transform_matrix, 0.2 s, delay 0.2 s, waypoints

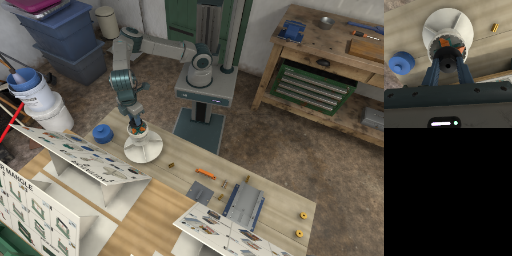R 558 -180 234, 0 0 -100, 46 89 0, 31. Camera 1052 181 956, -57 -13 -81, -24 97 2
matrix: -0.887 0.462 0.002 0.558 0.462 0.887 0.001 -0.180 -0.002 0.002 -1.000 0.234; gripper: 0.031

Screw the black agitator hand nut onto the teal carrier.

matrix: -0.890 0.456 0.003 0.558 0.456 0.890 0.009 -0.180 0.001 0.010 -1.000 0.229; gripper: 0.000
